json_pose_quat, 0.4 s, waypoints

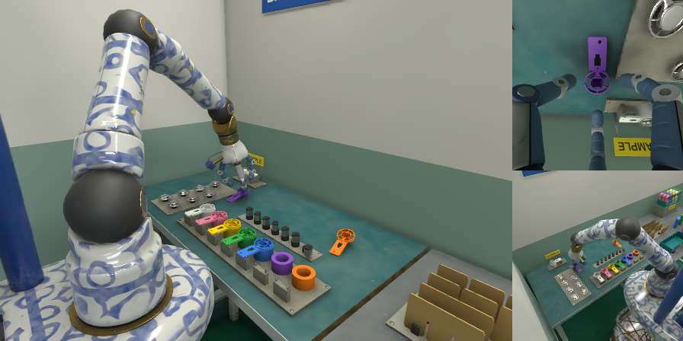R 525 283 56, 29 2 -96, 43 89 15, 63, tips 0 -39 146, 34 19 147, -34 19 147. Base. Camera -41 -468 416, 61 73 -32, 77 -64 -1
{"arm": {"position": [0.525, 0.283, 0.056], "rotation": [0.139, 0.227, 0.963, 0.043], "gripper": 0.063, "thumb": [0.000, -0.039, 0.146], "index": [0.034, 0.019, 0.147], "middle": [-0.034, 0.019, 0.147]}, "base": [0.000, 0.000, 0.000]}

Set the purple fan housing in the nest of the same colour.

{"arm": {"position": [0.529, 0.283, 0.030], "rotation": [0.148, 0.222, 0.963, 0.046], "gripper": 0.053, "thumb": [0.000, -0.033, 0.146], "index": [0.029, 0.017, 0.147], "middle": [-0.029, 0.016, 0.147]}}
